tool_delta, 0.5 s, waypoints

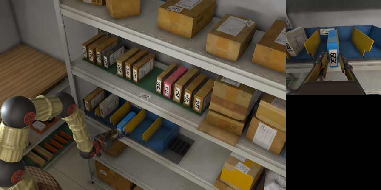R -134 1408 1246, 53 34 77, 82 0 -57, 33. Base. Camera 1483, 0 67 75, 100 0 0

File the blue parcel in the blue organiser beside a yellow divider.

R502500515500500500515 B500500500
